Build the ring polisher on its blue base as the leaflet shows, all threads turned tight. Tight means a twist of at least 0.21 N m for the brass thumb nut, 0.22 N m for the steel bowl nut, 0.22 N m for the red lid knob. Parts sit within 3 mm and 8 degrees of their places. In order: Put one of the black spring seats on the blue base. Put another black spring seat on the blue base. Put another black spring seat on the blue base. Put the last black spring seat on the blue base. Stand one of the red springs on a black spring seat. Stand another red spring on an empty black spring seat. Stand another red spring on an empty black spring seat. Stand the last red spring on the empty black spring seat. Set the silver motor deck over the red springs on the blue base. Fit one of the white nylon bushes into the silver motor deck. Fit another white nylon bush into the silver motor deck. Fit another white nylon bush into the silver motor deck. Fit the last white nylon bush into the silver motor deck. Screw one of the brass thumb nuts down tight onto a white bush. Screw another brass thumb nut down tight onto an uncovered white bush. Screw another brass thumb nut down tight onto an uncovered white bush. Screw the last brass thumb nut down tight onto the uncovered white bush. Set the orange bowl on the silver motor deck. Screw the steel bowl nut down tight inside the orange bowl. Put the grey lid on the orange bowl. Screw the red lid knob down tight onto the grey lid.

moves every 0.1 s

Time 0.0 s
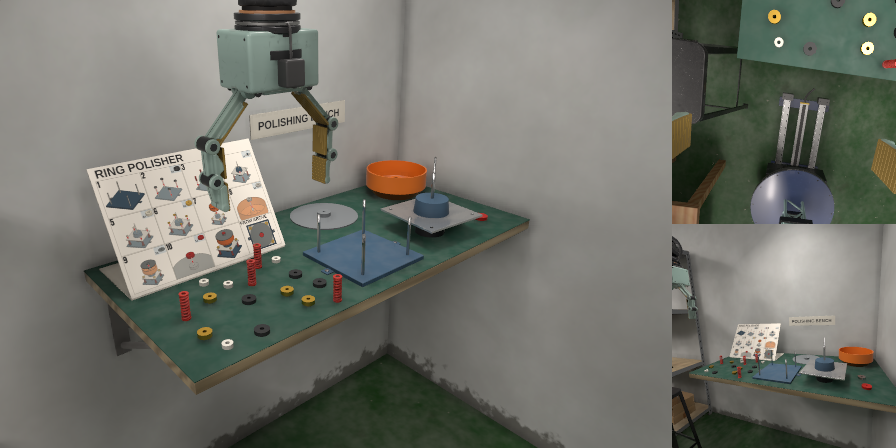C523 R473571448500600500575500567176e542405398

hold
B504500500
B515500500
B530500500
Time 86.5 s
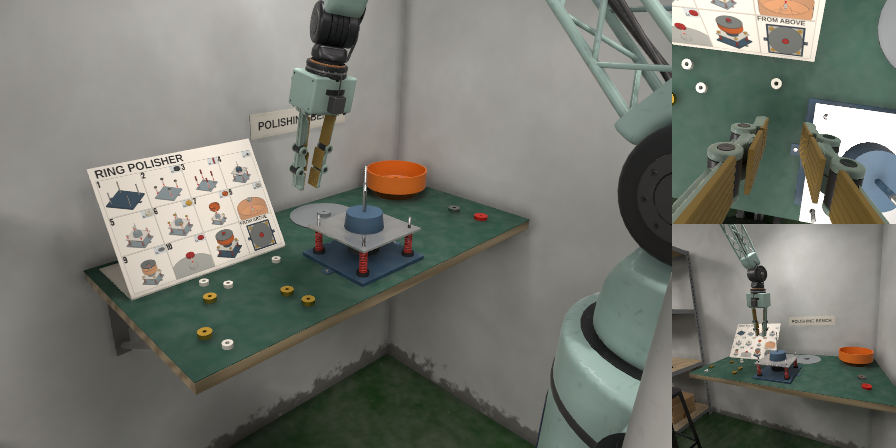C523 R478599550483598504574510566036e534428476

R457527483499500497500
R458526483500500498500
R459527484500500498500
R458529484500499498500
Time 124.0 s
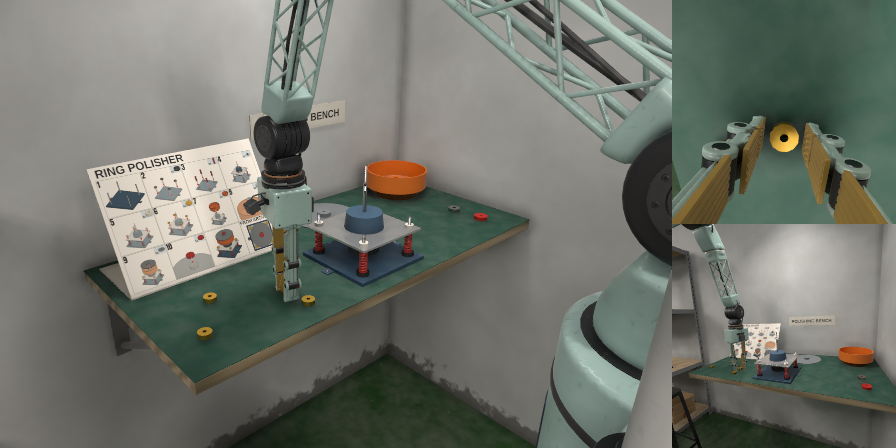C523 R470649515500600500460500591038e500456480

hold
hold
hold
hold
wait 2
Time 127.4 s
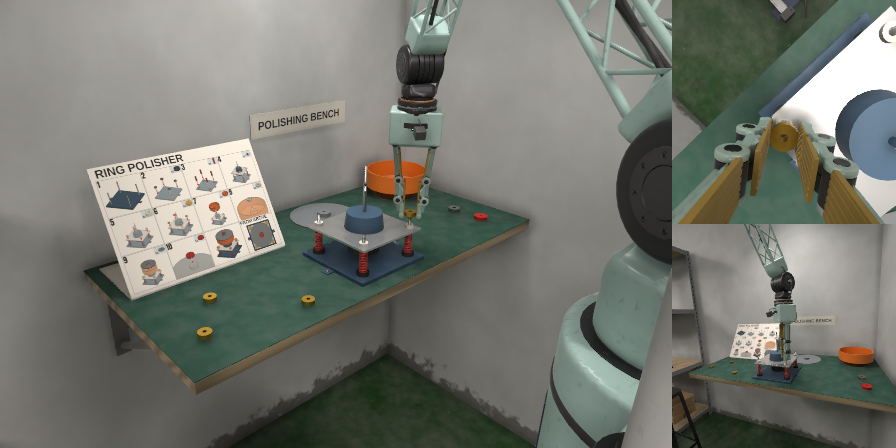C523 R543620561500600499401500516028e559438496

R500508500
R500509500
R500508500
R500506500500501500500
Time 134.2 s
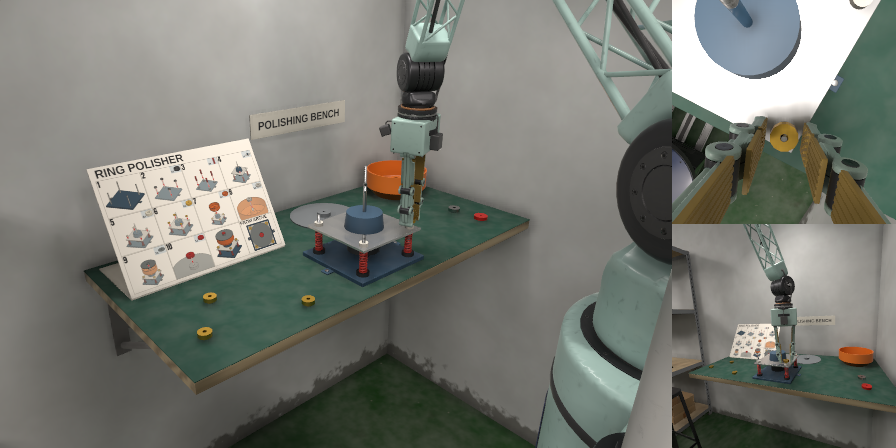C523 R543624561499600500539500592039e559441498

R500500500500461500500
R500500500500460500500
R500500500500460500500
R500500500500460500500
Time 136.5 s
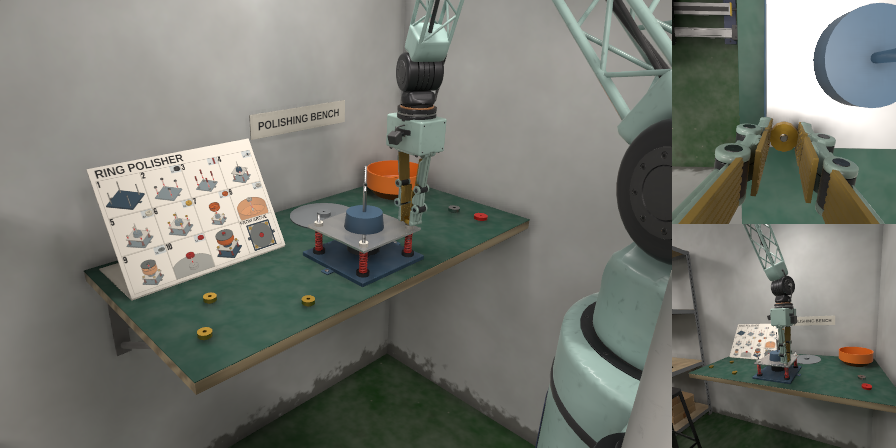C523 R543624561500600500449500586027e559441498

R500500500500539500500
R500500500500540500500
R500500500500540500500
R500500500500540500500
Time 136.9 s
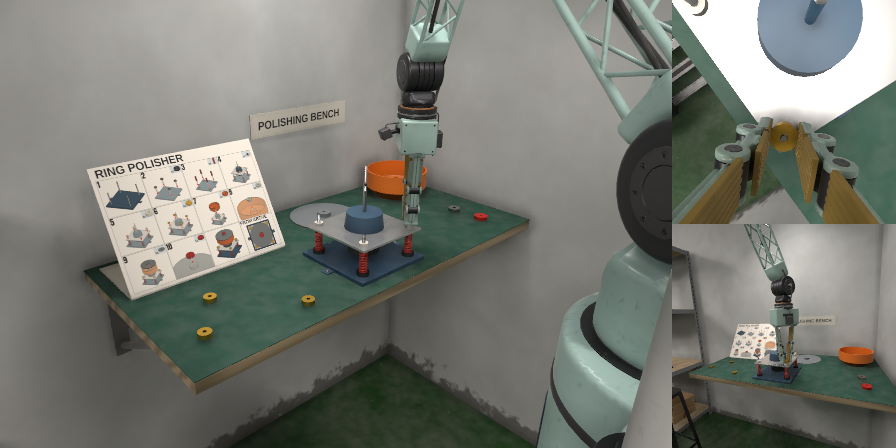C523 R543624561500600500507500600027e559441498

R500500500500540500500
R500500500500540499500
R500500500500540499500
R500500500500540500500
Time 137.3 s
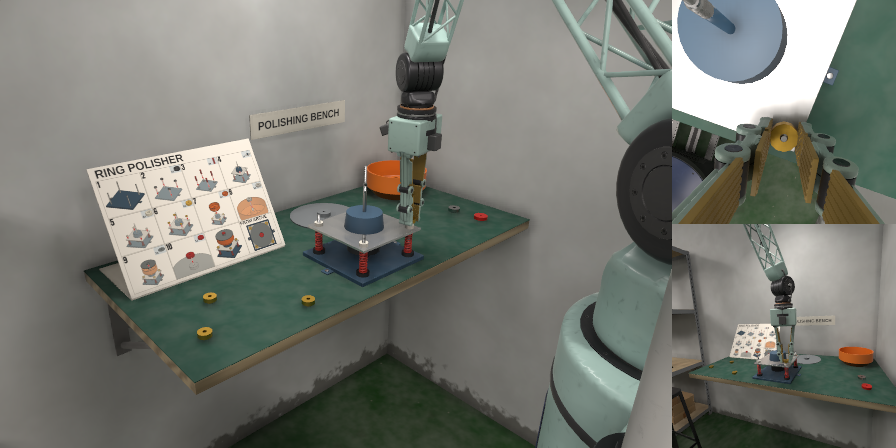C523 R543624561500600500564500577027e559441498

R500500500500540500500
R500500500500541500500
R500500500500540500500
R500500500500540500500
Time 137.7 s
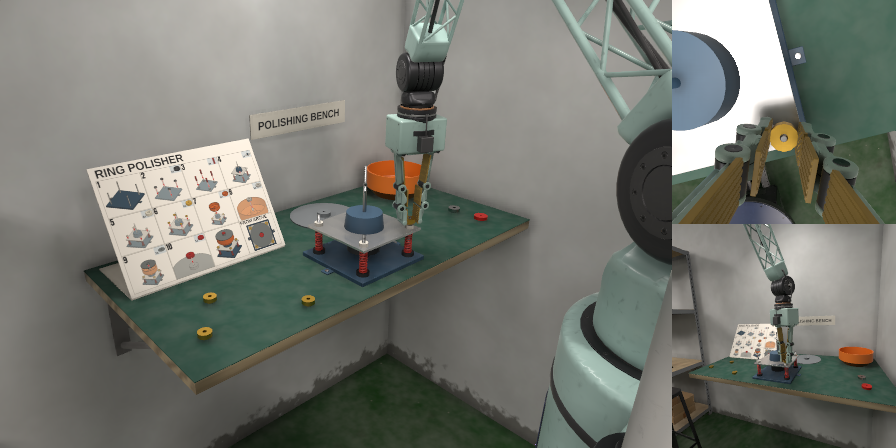C523 R543624561500600500597500526027e559441498

R500500500500541500500
R500500500500540500500
R500500500500540500500
R500500500500540500500
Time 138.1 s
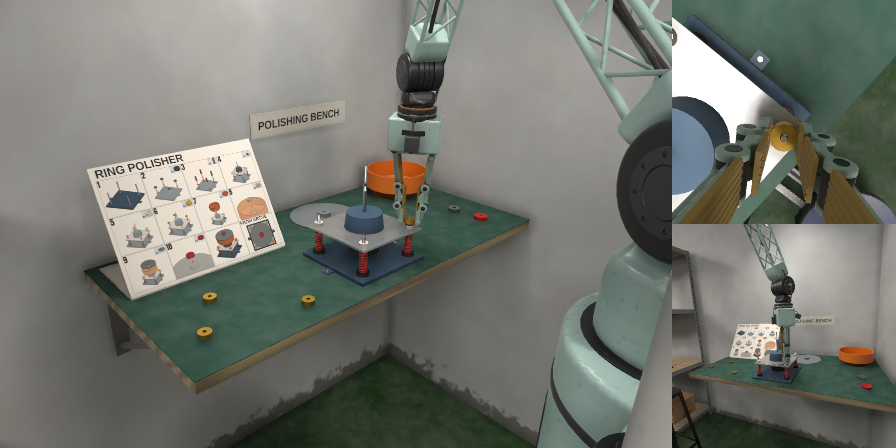C523 R543624561500600500593500464027e559441498

R500500500500540500500
R500500500500540500500
R500500500500540500500
R500500500500540500500
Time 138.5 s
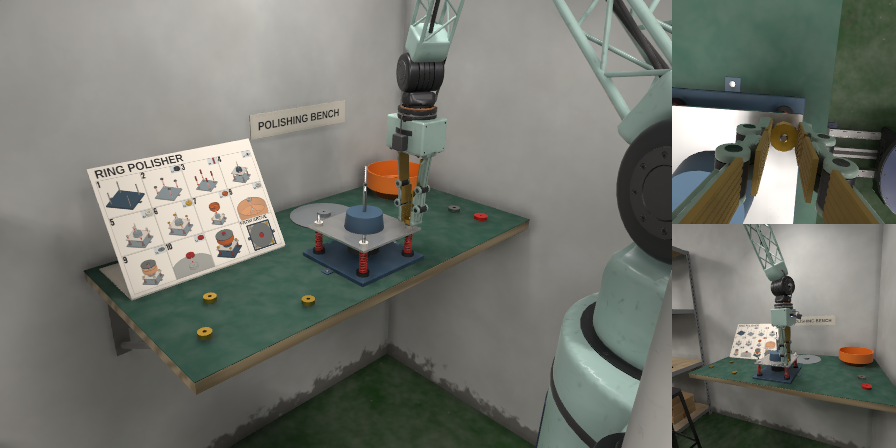C523 R543624561500600500555500417027e559441498

R499500500500540500500
R499500500500540500500
R500500500500540500500
R500500500500540500500
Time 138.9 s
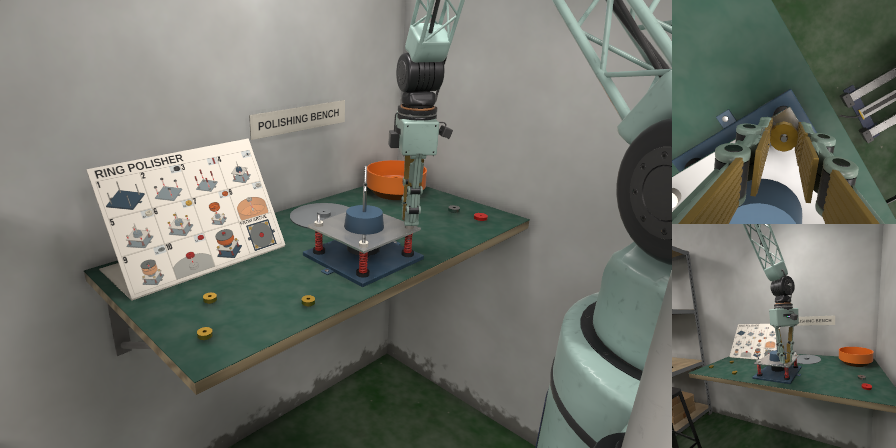C523 R543624561500600500497500400027e559441498

R500500500500540500500
R499500500500540500500
R499500500500540500500
R499500500500539500512
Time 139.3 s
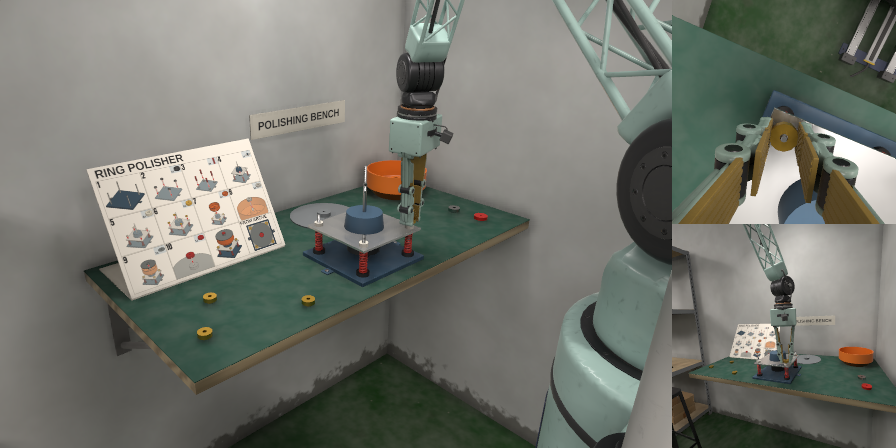C523 R543624561500600500439500421027e559441498

R500500500500533500500
R500500500500523500500
R500500500500505500500
R500500500500487500500
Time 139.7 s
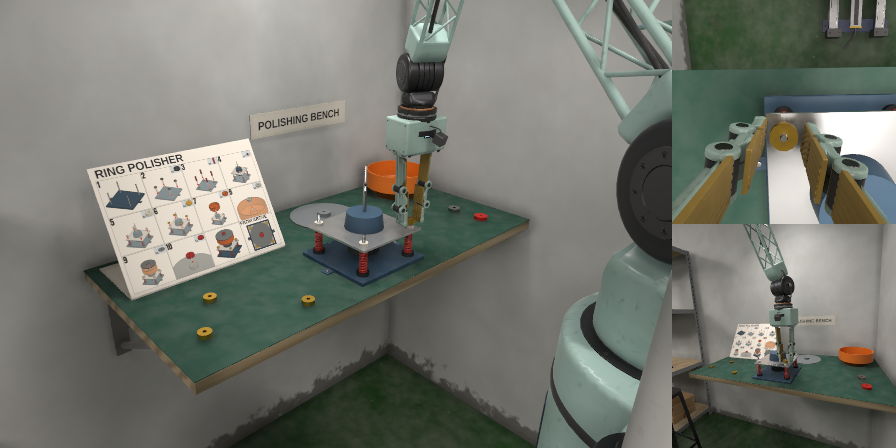C523 R543624561500600500417500444039e559441498

R500500500500473500500
R500500500500464500500
R500500500500460500500
R500500500500459500500
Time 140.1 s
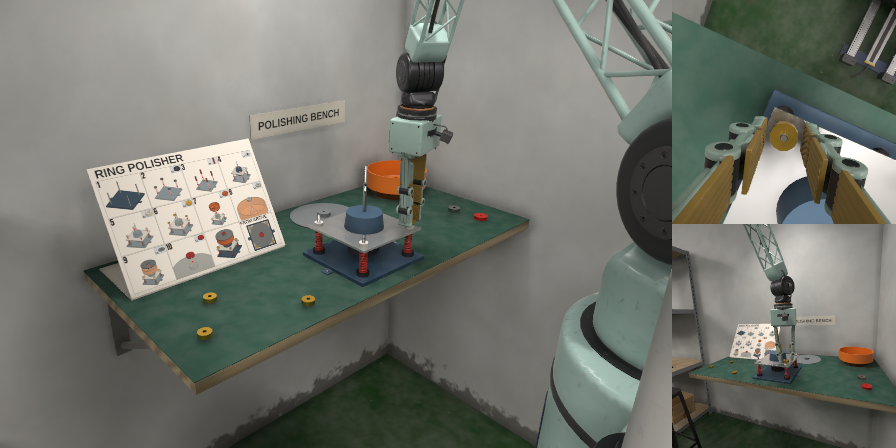C523 R543624561500600500454500411039e559441498

R500500500500459500500
R500500500500460500500
R500501500500460500500
R500501500500460500500
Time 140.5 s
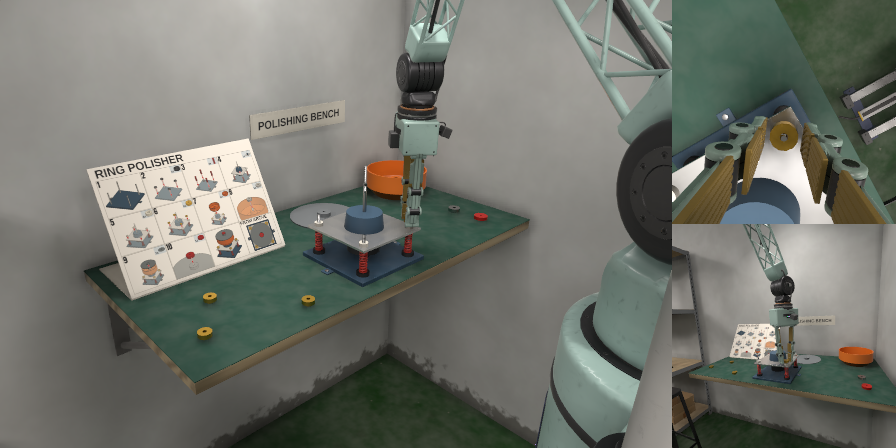C523 R543624561500600500514500401039e559441498

R500500500500460500500
R500499500500460500500
R500500500500460500500
R500500500500460500500
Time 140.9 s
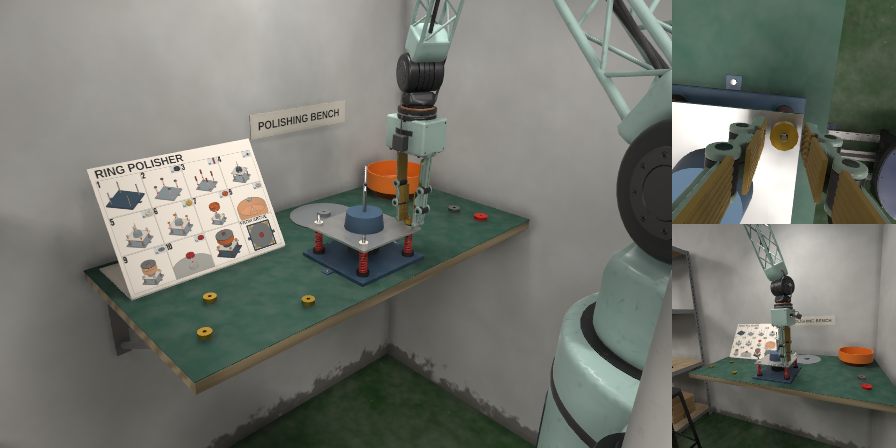C523 R543624561500600500569500428039e559441498

R500500500500460500500
R500500500500460500500
R500500500500460500500
R500500500500460500500
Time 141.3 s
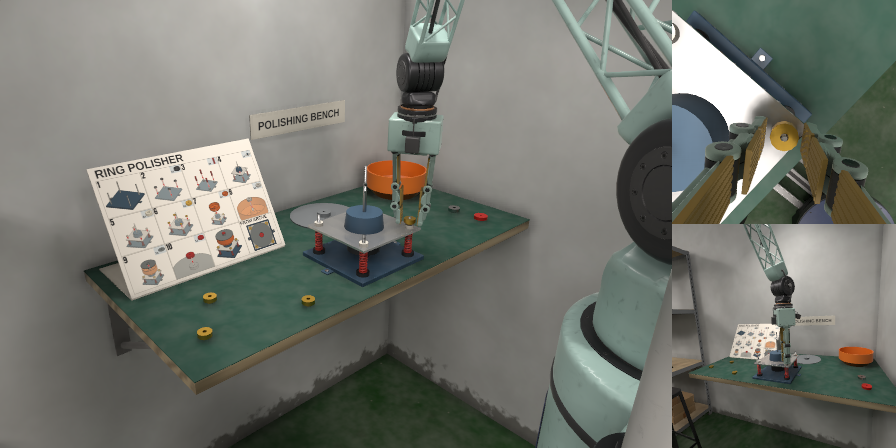C523 R543624561500600500598500482039e559441498

R500500500500460500500
R500500500500460500500
R500500500500460500500
R500500500500460500500
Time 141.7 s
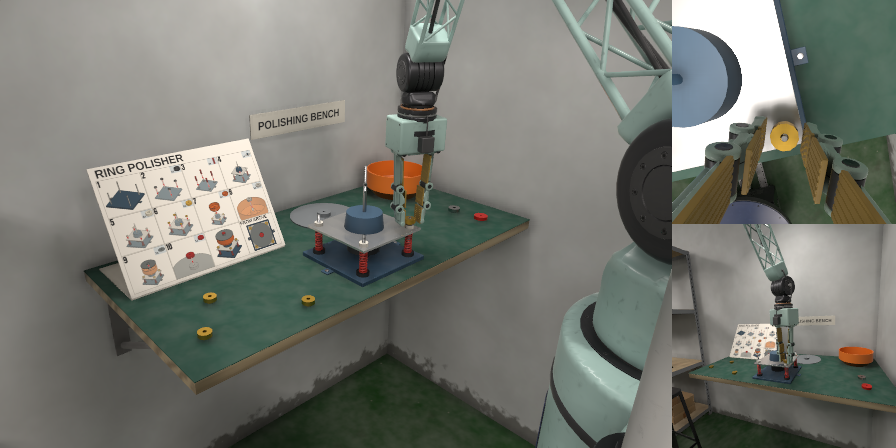C523 R543624561500600500591500542039e559441498

R500500500500460500500
R500500500500460500500
R500500500500460500500
R500500500500460500500
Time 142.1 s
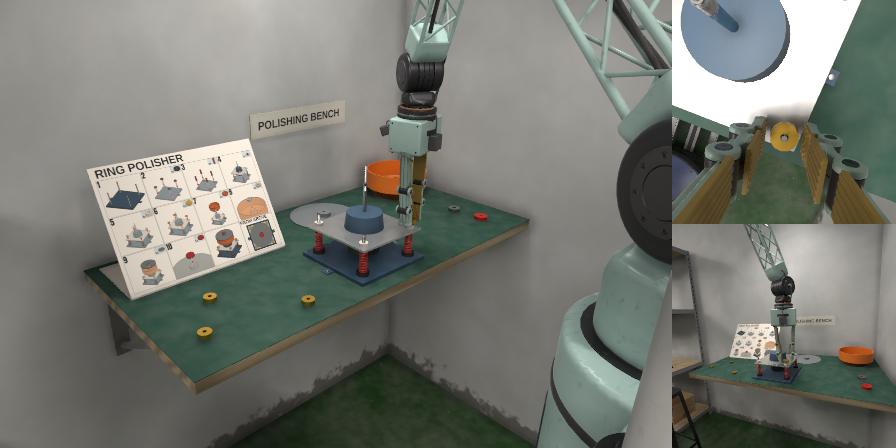C523 R543624561500600500549500587039e559441498

R500500500500460500500
R500500500500460500500
R500500500500460500500
R500500500500460500500
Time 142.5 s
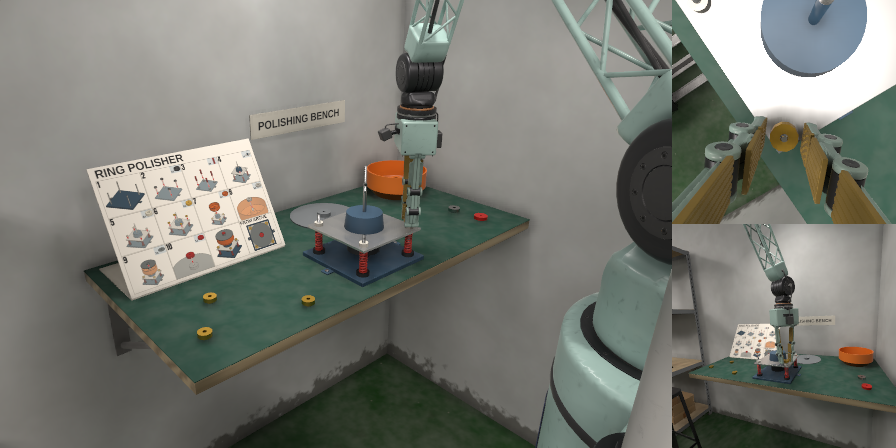C523 R543624561500600500489500599039e559441498

R500500500500460500500
R500500500500462500500
R500500500500468500500
R500500500500476500500
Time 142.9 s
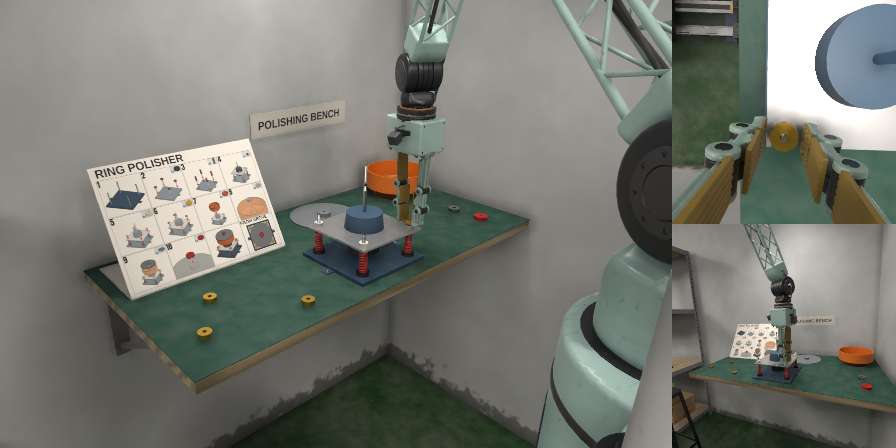C523 R543624561500600500438501578039e558441498

R500500500500487500500
hold
hold
R500500500500500501482
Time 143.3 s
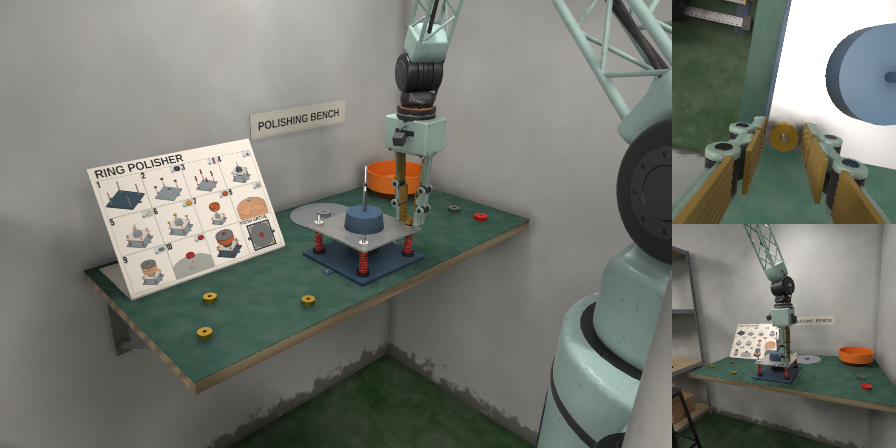C523 R543624561500600500429501570039e558441498

hold
hold
hold
hold
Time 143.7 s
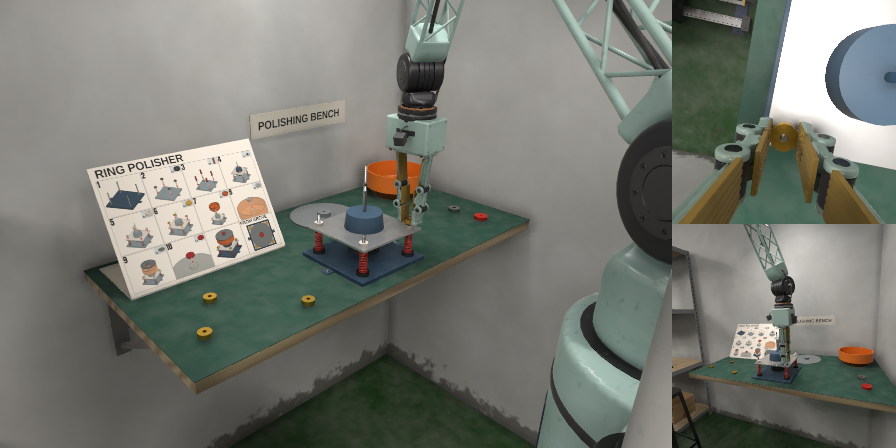C523 R543624561500600500429500570027e559441498

R500500500500500500493
R500500500500500500504
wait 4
R500500500500508500500
R500500500500518500500
R500500500500528499500
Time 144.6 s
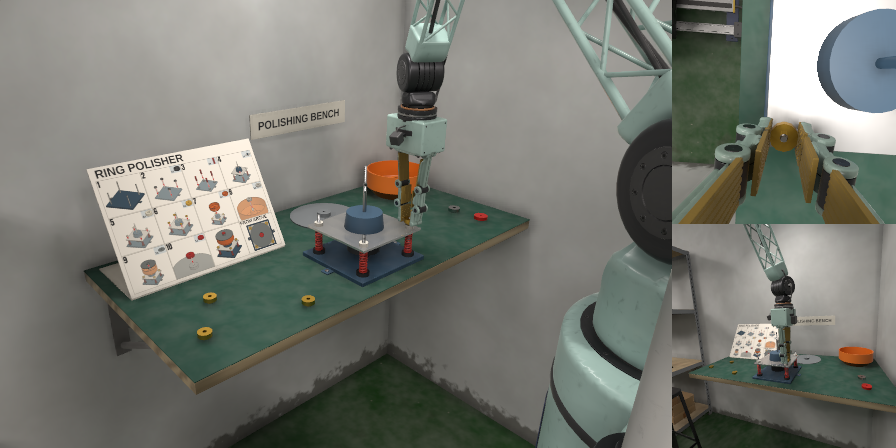C523 R543624561500600500443500582027e559441498

R500500500500536499500
R500500500500539500500
R500500500500540500500
R500500500500540500500
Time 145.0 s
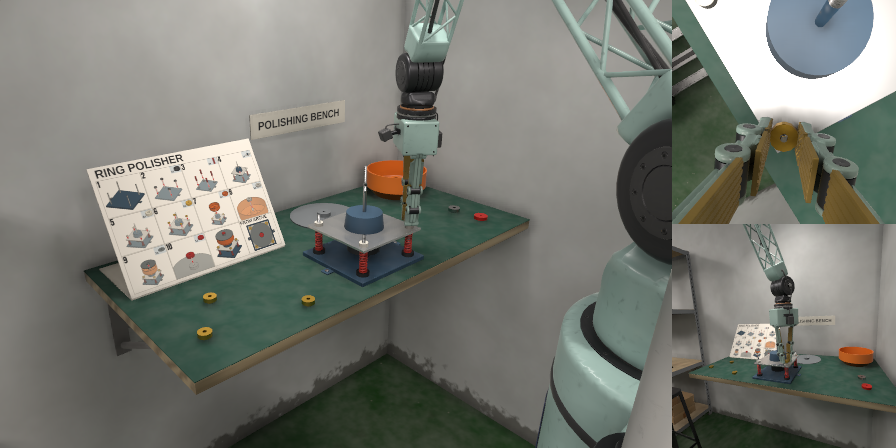C523 R543624561500600500500500600027e559441498

R500500500500540500500
R500500500500540500500
R500500500500541500500
R500500500500541500500
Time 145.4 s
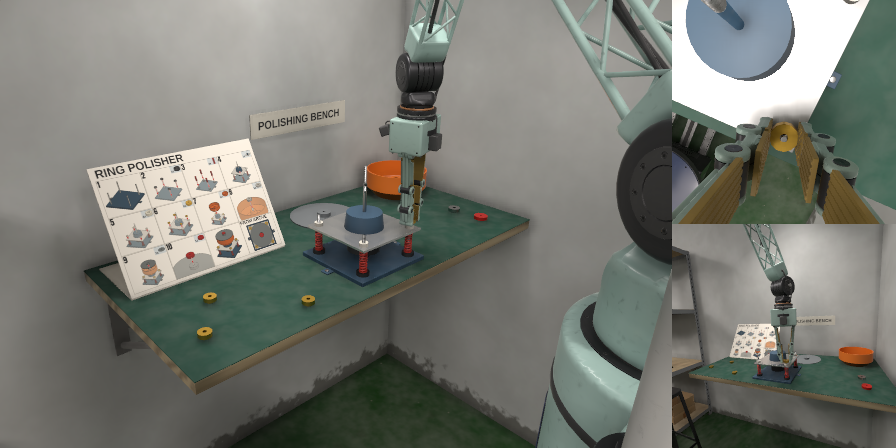C523 R543624561500600500558500581027e559441498

R500500500500540500500
R500500500500540500500
R500500500500540500500
R500500500500540500500
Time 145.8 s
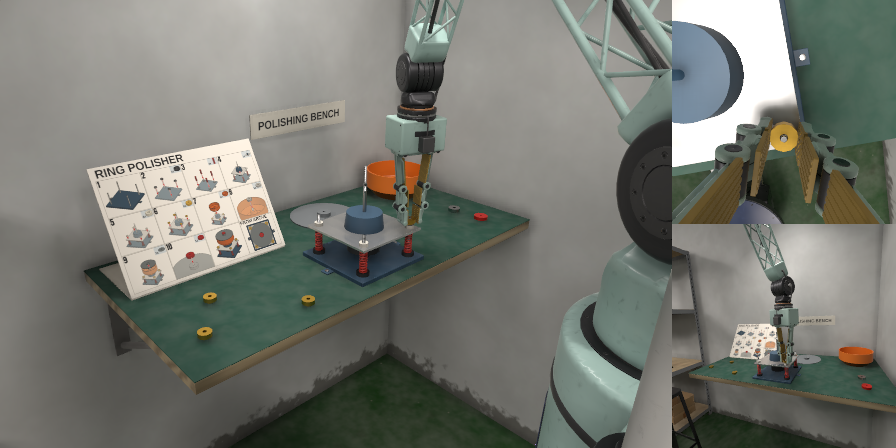C523 R543624561500600500595500533027e559441498

R500500500500540500500
R500500500500540500500
R500500499500540500500
R500500499500540500500
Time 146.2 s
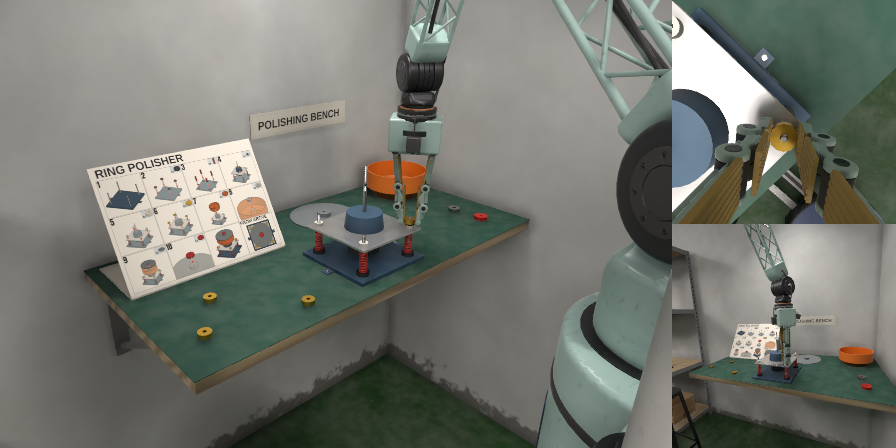C523 R543624561500600500596500472027e559441498

R500500500500540500500
R500500500500540500500
R500500500500540500500
R500500500500540500500
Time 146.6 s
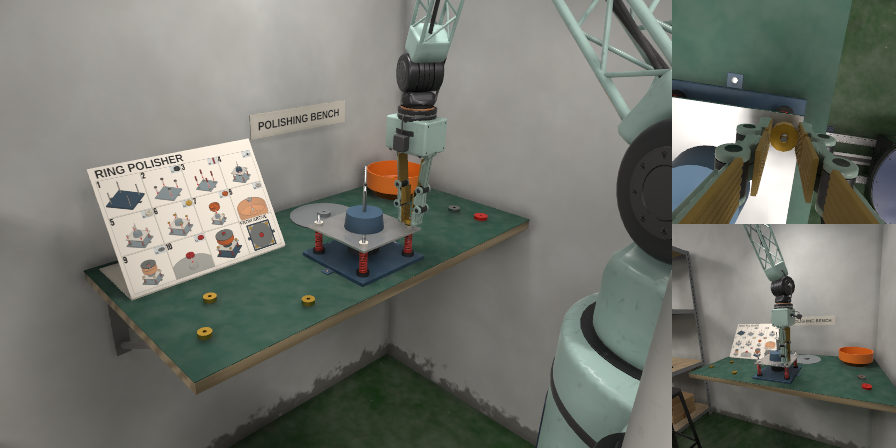C523 R543625561500600500561500421027e559441498

R499500500500540500500
R499500500500540500500
R499500500500540500500
R500500500500540500500
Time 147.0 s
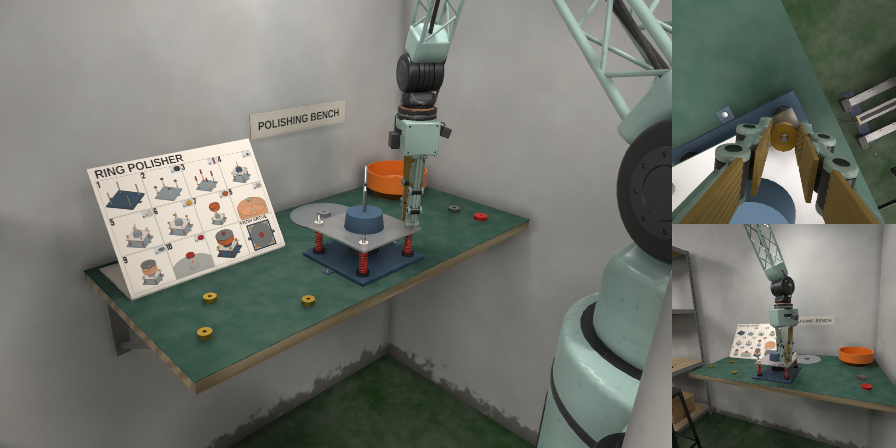C523 R543625561500600500504500400027e559441498

R500500500500540500500
R499500500500540500500
R499500500500540500500
R499500500500540500500
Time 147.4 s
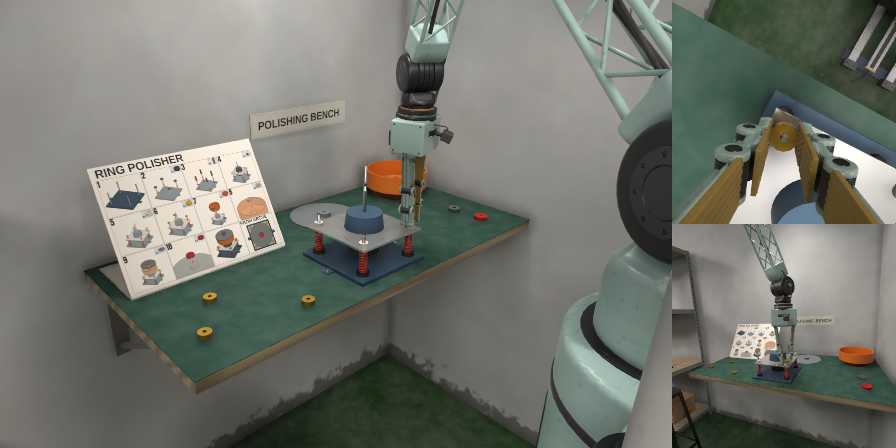C523 R543625561500600500446500416027e559441498

R500500500500539500512
R500500500500533500500
R500500500500523500500
R499500500500505500500
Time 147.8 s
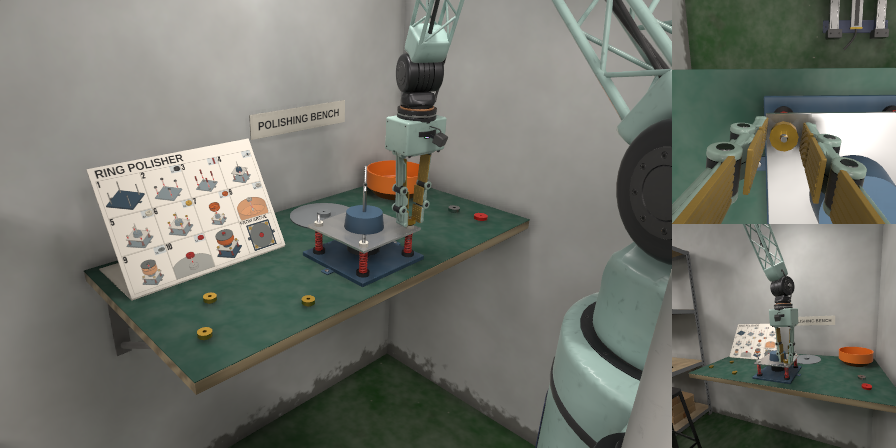C523 R543625561500600500416500446039e559441498

R500500500500487500500
R500500500500473500500
R500500500500464500500
R500500500500460500500
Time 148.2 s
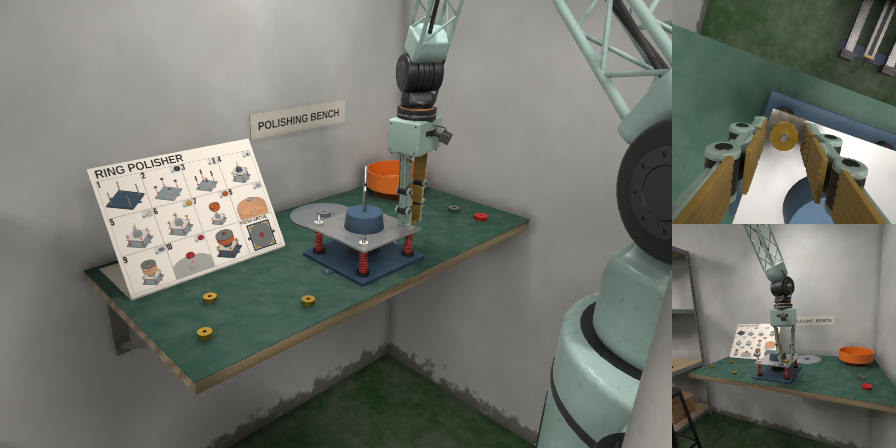C523 R543625561500600500447500415039e559441498

R500500500500459500500
R500500500500459500500
R500500500500460500500
R500500500500460500500
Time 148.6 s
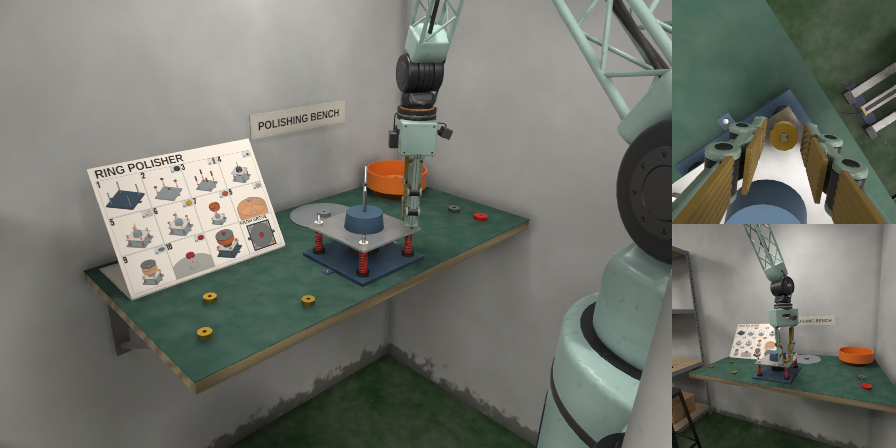C523 R543625561500600500507500400039e559441498

R500500500500460500500
R500500500500460500500
R500500500500460500500
R500500500500460500500
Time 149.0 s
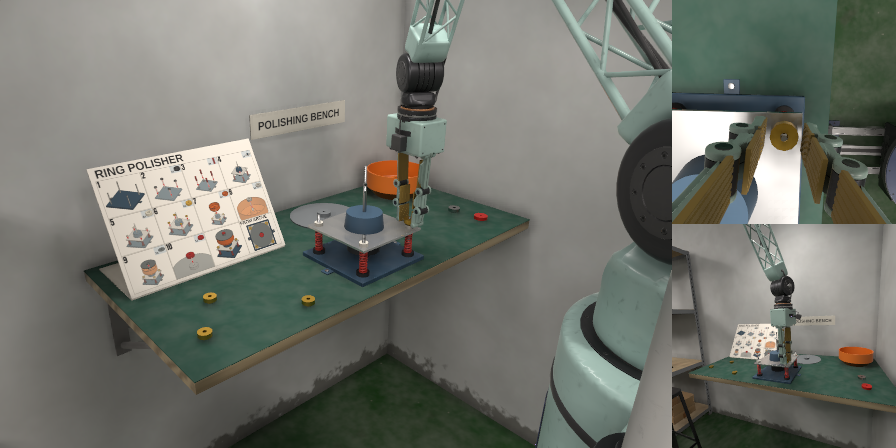C523 R543625561500600500564500423039e559441498

R500500500500460500500
R500500500500461500500
R500500500500460500500
R500500500500460500500
